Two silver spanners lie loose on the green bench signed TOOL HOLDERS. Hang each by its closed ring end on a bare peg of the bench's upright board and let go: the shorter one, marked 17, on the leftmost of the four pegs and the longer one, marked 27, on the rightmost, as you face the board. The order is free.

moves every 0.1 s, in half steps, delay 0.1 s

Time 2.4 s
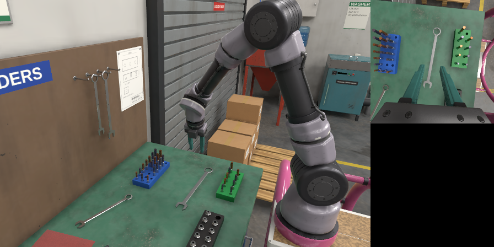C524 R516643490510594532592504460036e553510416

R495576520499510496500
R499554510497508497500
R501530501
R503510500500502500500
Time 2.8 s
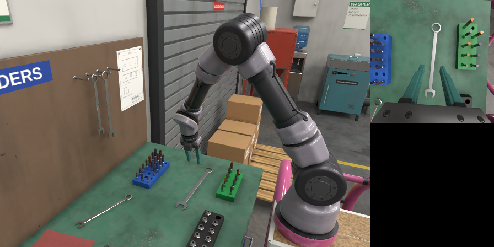C524 R514658494515595529589500454036e536521424

hold
hold
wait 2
R503496500
hold
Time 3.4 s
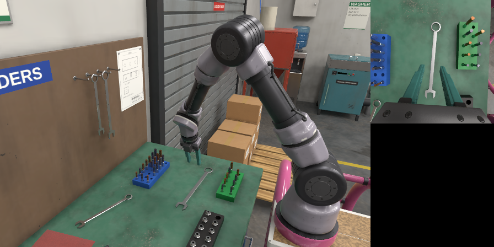C524 R514659494516594529588500453036e535522425

hold
R503500500
R501510493
R498526484
R494546477
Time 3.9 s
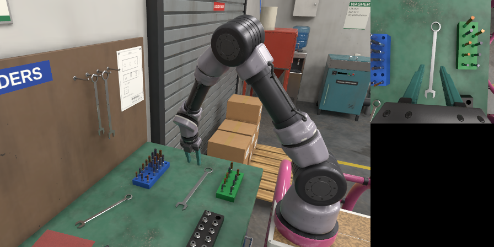C524 R514659494516594529588500453036e535522425

R492560473
R494570472
R495574473
R497566480
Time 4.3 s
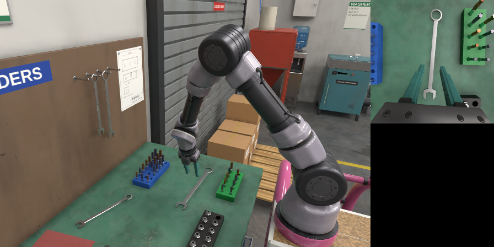C524 R512672488516594529588500453036e525529425

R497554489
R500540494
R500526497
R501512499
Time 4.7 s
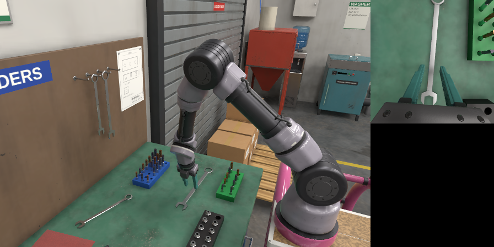C524 R511685485516594529588500453036e517538426

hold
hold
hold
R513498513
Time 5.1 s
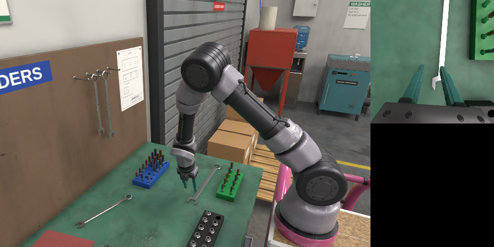C524 R511687485516594529588500453036e516539426

R526498525
R540500539
R549502547
R553506551
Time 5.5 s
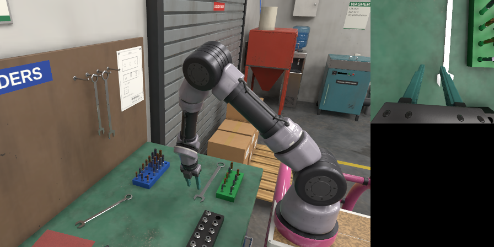C524 R516687490516594529588500453036e517539431

R549510544501498501500
R534518531
R519524518
R509524508
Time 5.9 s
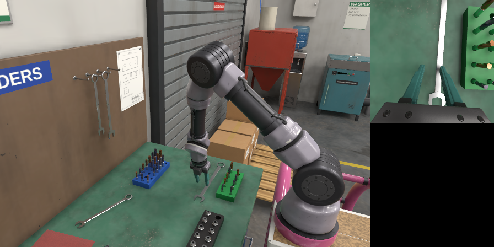C524 R526690499515594530589500454036e520541440

R504516501
R503510500
R503510500499500501464
hold
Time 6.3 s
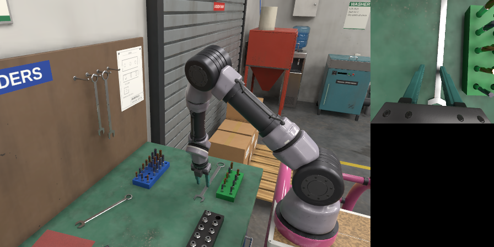C524 R526692500515594530589500454036e519544442

hold
hold
hold
hold
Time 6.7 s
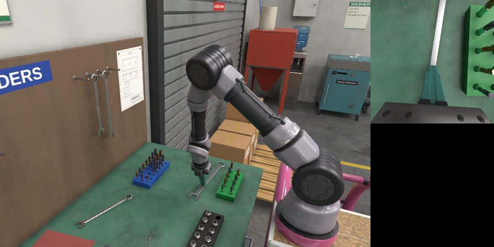C524 R526692500515595529589500454000e519543443

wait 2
R501500499500500500536
R503488500
R503472500500504500500
R504464501500508500500
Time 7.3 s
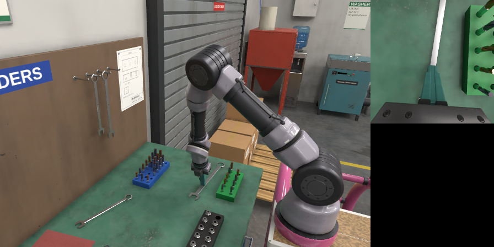C524 R526692500515594529589500454000e520543442

R503478500500510500500
R504494501500508500500
hold
R503498500
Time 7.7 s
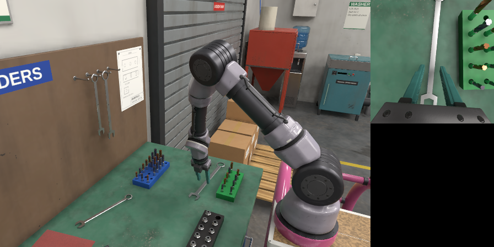C524 R527687500517594528586500449036e522539441

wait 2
R509504511
R515510522
R517518528
R517522525
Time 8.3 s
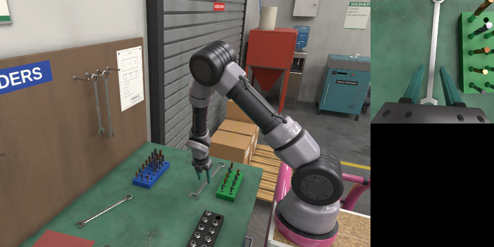C524 R528689503517594528586500448036e522541444

R513520518500500500500
R506516508
R503510503
R503502500500500500500
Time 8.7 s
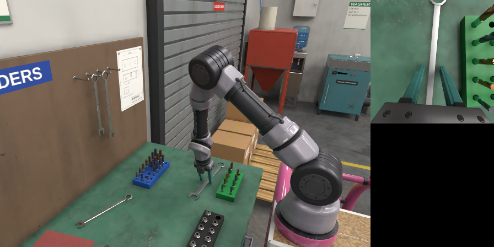C524 R531693507517594528586500448036e521545449

hold
R503500500500500500464
hold
hold
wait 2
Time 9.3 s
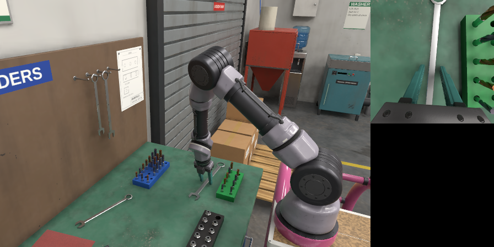C524 R531694507517594528586500448028e521545449

hold
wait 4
R501482501
R501462501
R500440500
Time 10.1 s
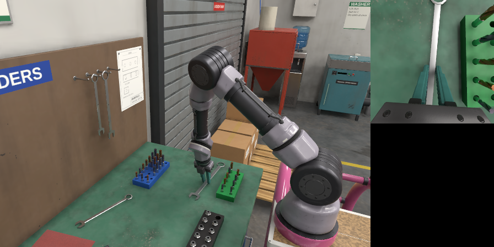C524 R531693507517594528586500448016e522544449

R499422499
R493404502501494504500e550432462
R485396505503486508500e566426461
R479406507507472515500
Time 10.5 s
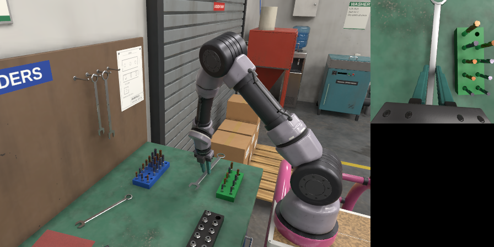C524 R530677507515594529587501450016e531532442

R476420507512460525500
R470430508515456528500
R469434509517456528500
R466436509519456529500
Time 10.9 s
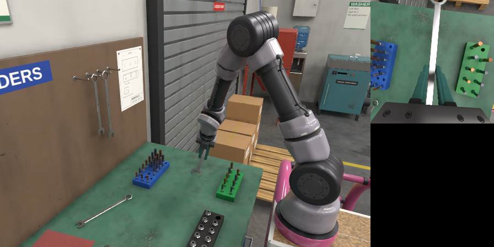C524 R524659508491592538595519476016e550517438

R465436508522456529500
R461436509525460529500
R459438508526462531500
R458438509527464529500
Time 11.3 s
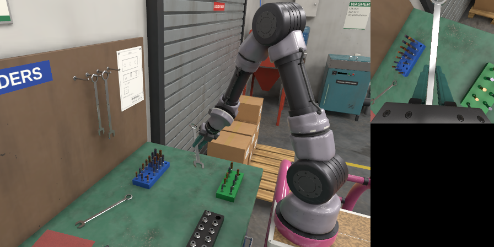C524 R516646510460580544591539512016e566511439

R456438508532466528500
R455440509534470528500e506506517
R454442511534474528500
R455442512537476528500
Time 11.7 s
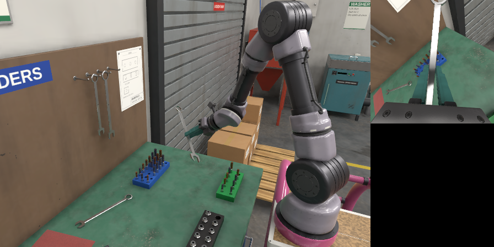C524 R505633512433558547574550545016e569511441

R451444511539478526500
R452444512541482526500
R452446512544486526500
R451448514546488525500
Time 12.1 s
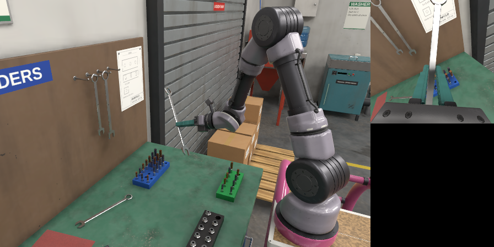C524 R494621515417529548556545570016e566515447

R448450514547490523500e473540551
R448452514548494525500
R449456512548496525500
R452464512546498522500
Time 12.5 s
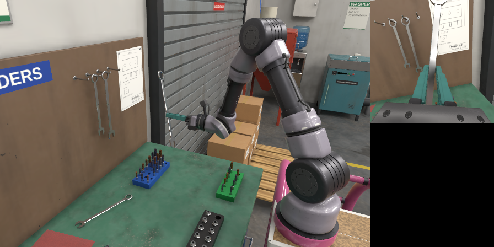C524 R483611518411496546544525586016e559523458

R459470511540500519500
R469480509531500514500
R480488506521500510500
R493492504
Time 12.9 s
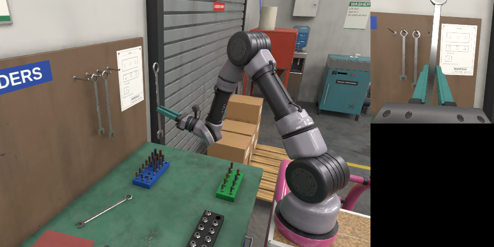C524 R473605521413471540541503591016e553533467

hold
hold
hold
R486500503
